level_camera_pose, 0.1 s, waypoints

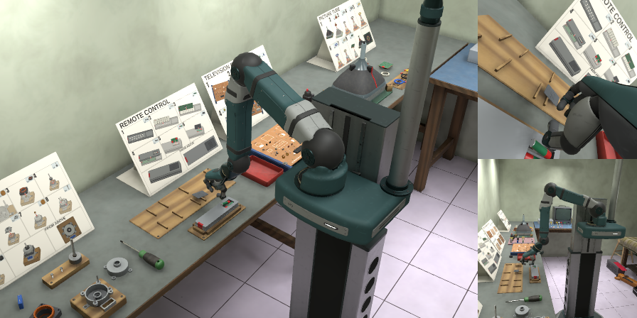R -77 1323 1672, 2 100 6, -67 -3 74, 12, tips 18 28 107, 18 66 108, 7 43 74. Base. Camera 1369, 0 57 82, 100 -1 0
R481831668502600506433497574012t500500500i500500500m500500500 B500500500

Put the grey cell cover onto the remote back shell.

R479831670502600506433497574012
